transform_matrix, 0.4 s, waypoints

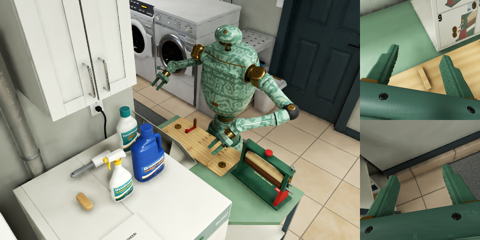R 240 -531 875, 74 -16 -65, -21 -98 1, 62. L 529 284 931, 70 -31 -64, -53 -83 -18, 60. Base. Camera 1542 1003 2098, -57 -55 -61, -70 71 1
right matrix: 0.637 -0.209 0.742 0.240 -0.131 -0.978 -0.163 -0.531 0.759 0.007 -0.651 0.875; gripper: 0.062
left matrix: 0.473 -0.533 0.701 0.529 -0.471 -0.826 -0.311 0.284 0.745 -0.183 -0.641 0.931; gripper: 0.060
base: 0.000 0.000 0.000

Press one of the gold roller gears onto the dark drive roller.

right matrix: 0.637 -0.210 0.742 0.240 -0.131 -0.978 -0.164 -0.531 0.760 0.007 -0.650 0.875
left matrix: 0.526 -0.315 0.790 0.465 -0.178 -0.949 -0.260 0.345 0.832 -0.004 -0.555 0.869
